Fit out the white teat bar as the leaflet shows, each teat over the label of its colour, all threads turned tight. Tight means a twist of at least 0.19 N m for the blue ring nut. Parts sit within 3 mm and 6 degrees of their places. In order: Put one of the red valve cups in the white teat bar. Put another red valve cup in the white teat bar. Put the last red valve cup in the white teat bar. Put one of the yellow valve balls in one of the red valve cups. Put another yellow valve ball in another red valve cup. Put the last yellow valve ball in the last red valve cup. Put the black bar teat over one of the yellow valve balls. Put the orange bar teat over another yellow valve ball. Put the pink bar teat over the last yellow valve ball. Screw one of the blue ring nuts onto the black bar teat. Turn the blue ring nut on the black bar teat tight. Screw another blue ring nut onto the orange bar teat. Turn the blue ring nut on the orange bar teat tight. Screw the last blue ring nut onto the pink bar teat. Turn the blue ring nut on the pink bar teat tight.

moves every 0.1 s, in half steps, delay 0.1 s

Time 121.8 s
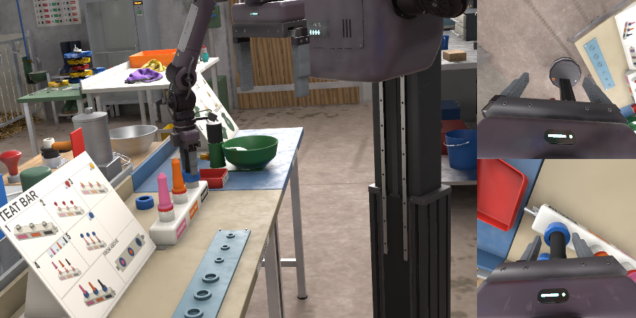C517 R449642693500600500548500412063e481503684 L507549479500600500437500577110e582469476

hold
hold
R503498499499500502481
hold
hold
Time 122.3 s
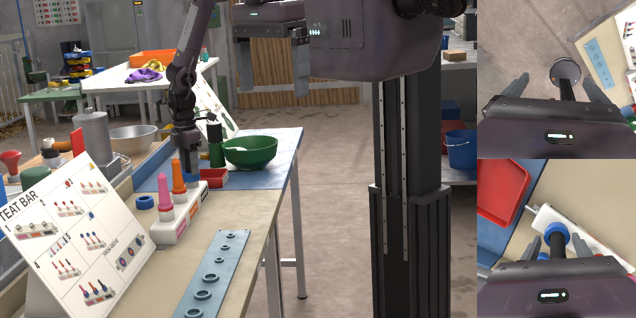C517 R449642693500600500549500413063e482503684 L507549479500600500437500577110e582469476

hold
hold
hold
R501498503502506501500
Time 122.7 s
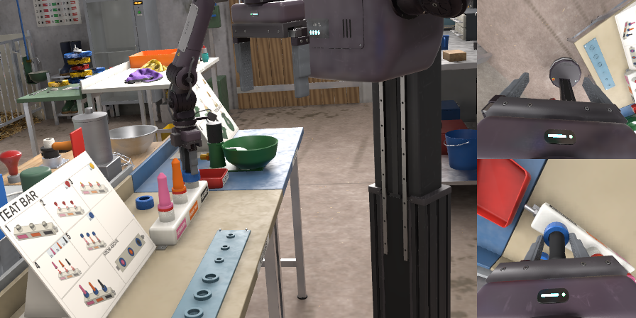C517 R450642693500600499549500413052e482503684 L507549479500600500437500577110e582469476

R501498503502530501500
R501498503502560501500
R501498503502584501500e513506509
R502498501500598500500
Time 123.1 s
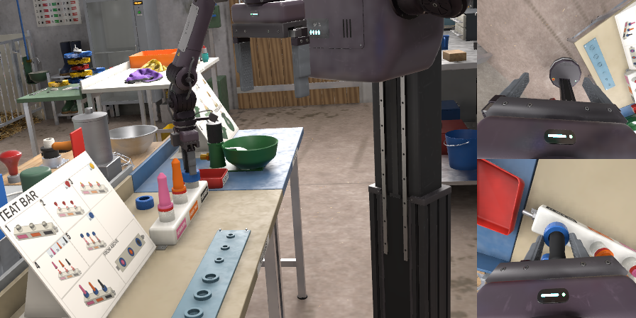C517 R449642693500600500519500402052e483504685 L507549479500600500437500577110e582469476

R502500501500602500500
R502500501503604499500
R502500501501604498500
R502500501500604500500e513512509
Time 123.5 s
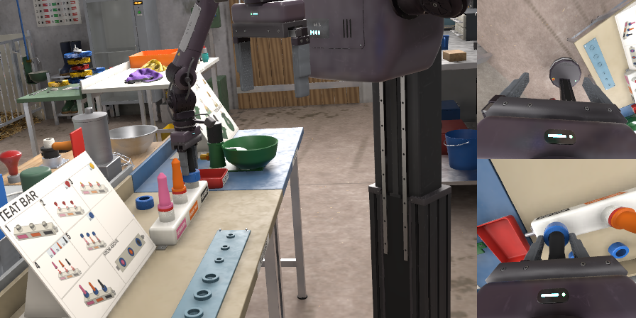C517 R449642693500600500445500417052e485505686 L507549479500600500437500577110e582469476

R502500501503604499500
R502500501503604499500
R502500501501604498500
R502500501500604500500e513516509
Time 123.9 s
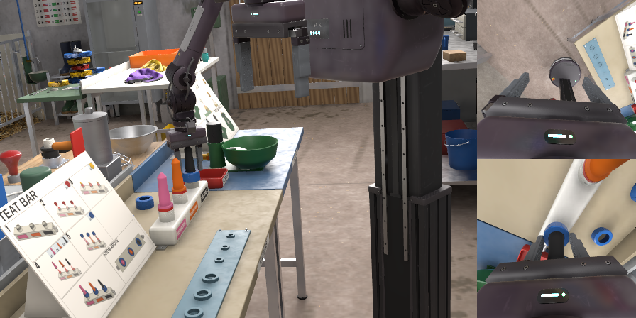C517 R450642693500600500404500471052e488507688 L507549479500600500437500577110e582469476

R503500499501604498500
R503500499501606498500
R503500499500604500500e516518508
R500500500500604500500
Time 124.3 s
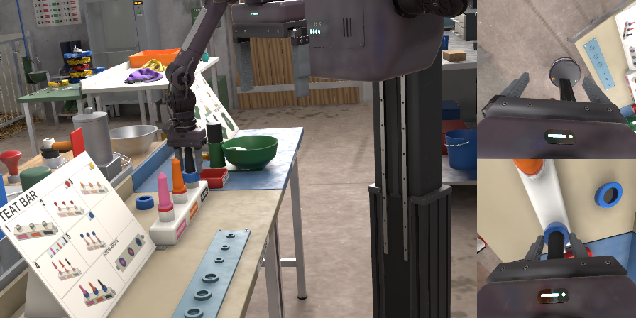C517 R450642693500600500418500557052e492510690 L507549479500600500437500577110e581469476

R500500500500604500500
R500500500500604500500e522524510
R500500500499604502500
R500500500499606502500
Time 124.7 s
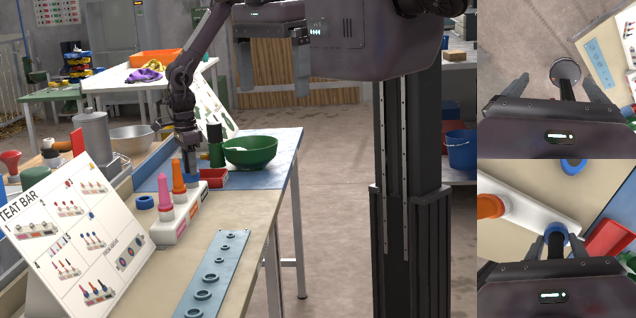C517 R450642693501600500483500598052e497515692 L507549479500600500437500577110e581469476

R500500500499606502500
R500500500499600502500
R500500500500586500500
R500500500500572500500
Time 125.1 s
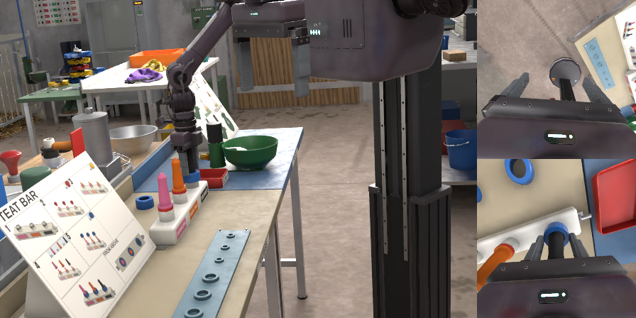C517 R450642693501600500556500583052e502520694 L507549479500600500437500577110e581469476

R500500500499554502500e515522503
R502500501501536503500
R503500499500520500500
R503500499500508500500
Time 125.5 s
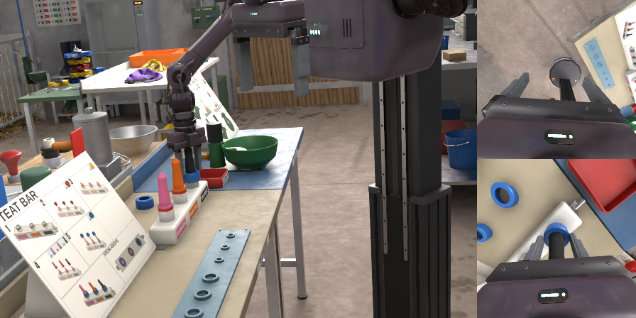C517 R449643694500600500580500560052e505522694 L507549479500600500437500577110e581469476

hold
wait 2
R503500499500502500519
hold
hold
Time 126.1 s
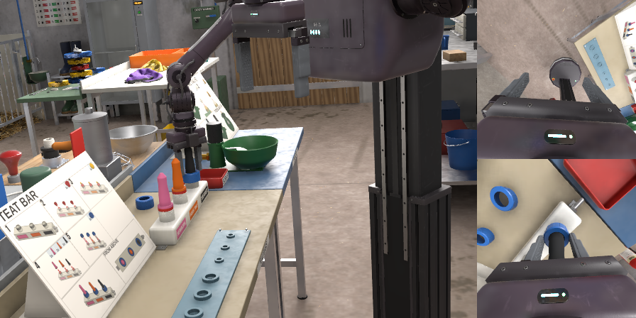C517 R449643694500600500581500558051e505522694 L507549479500600500437500577110e582469476

hold
hold
hold
R503494499
R503476499
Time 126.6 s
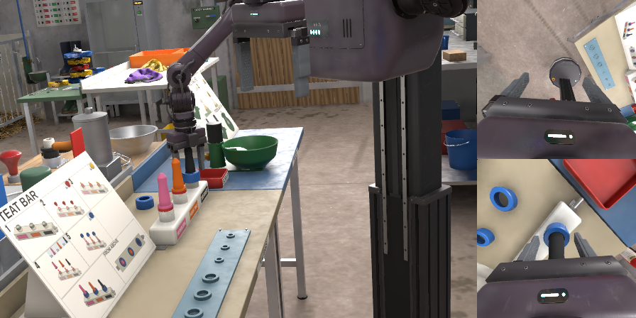C517 R449643694500600500582500558070e505522694 L507549479500600500437500577110e582469476

R503452499
R503424499
R501404498499492502500e534470506 Le497500501
R494400498500464500500e524464504
